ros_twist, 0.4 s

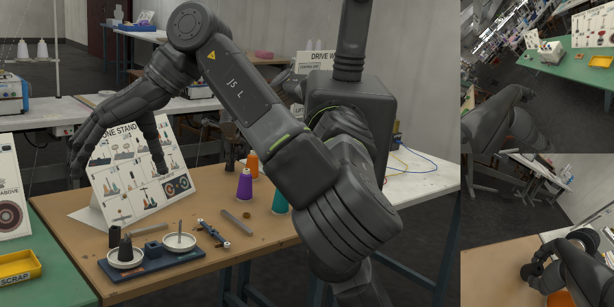R 324 -779 47, 0 0 -100, -16 -99 0, 25, tips 16 26 124, 24 65 125, 6 66 126, -9 41 58, -21 40 53. L 331 431 453, 0 -1 -100, -96 -29 0, 96, tips 15 12 123, 21 -106 124, 4 -106 125, -13 -107 122, -28 -104 102. Base. Camera 93 1070 711, 12 -94 -32, -99 -15 7

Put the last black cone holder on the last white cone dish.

right_twist: {linear: {x: -0.009, y: 0.146, z: 0.115}, angular: {x: 0.00, y: 0.00, z: -0.32}}
right_gripper: {position: 0.010}
right_thumb: {thumb_x: 0.000, thumb_y: 0.000, thumb_z: 0.000}
right_index: {index_x: 0.000, index_y: 0.000, index_z: 0.000}
right_middle: {middle_x: 0.000, middle_y: 0.000, middle_z: 0.000}
right_ring: {ring_x: -0.001, ring_y: 0.006, ring_z: -0.005}
right_little: {little_x: -0.001, little_y: 0.002, little_z: -0.004}
left_twist: {linear: {x: -0.001, y: 0.000, z: 0.000}, angular: {x: 0.00, y: 0.00, z: 0.00}}
left_gripper: {position: 0.096}
left_thumb: {thumb_x: 0.000, thumb_y: 0.000, thumb_z: 0.000}
left_index: {index_x: 0.000, index_y: 0.000, index_z: 0.000}
left_middle: {middle_x: 0.000, middle_y: 0.000, middle_z: 0.000}
left_ring: {ring_x: 0.000, ring_y: 0.000, ring_z: 0.000}
left_little: {little_x: 0.000, little_y: 0.000, little_z: 0.000}
cmd_vel: {linear: {x: 0.000, y: 0.000}, angular: {z: 0.000}}
